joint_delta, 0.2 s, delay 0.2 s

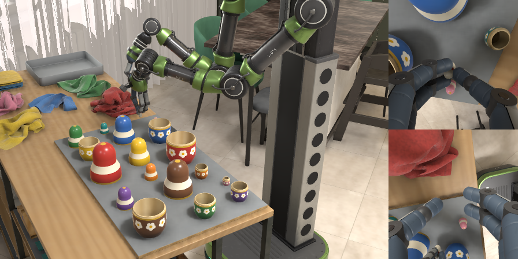R joints 44 0 129 22 -94 152, 386 -461 161, 0 0 -100, -99 14 0, 25, tips 0 -21 146, 12 21 147, -12 21 147. L joints -50 35 69 22 -69 145, 468 -301 106, 0 0 -100, 12 -99 0, 0, tips 0 8 146, 12 -9 147, -12 -10 147. Torso joints 656. Base. Camera 1256 1343 977, -48 -74 -47, -84 54 0

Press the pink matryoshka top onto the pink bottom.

R401394506513589450501t500500500i500500500m500500500 L557387756490356556500t500498499i500501499m500501499 B500500500
